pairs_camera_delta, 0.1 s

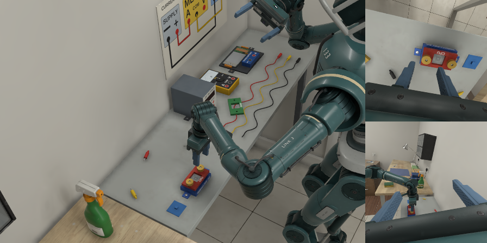R 219 -306 1430, -74 54 -39, -65 -71 26, 110. L 62 121 1515, -1 72 69, -56 57 -60, 48. Base. Camera 1214, -9 -73 -67

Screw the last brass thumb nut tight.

R: position x=+0 y=+0 z=+0 | L: position x=+5 y=-10 z=-11 rotation rx=+2.9 ry=-19.2 rz=-10.4 grip=+3
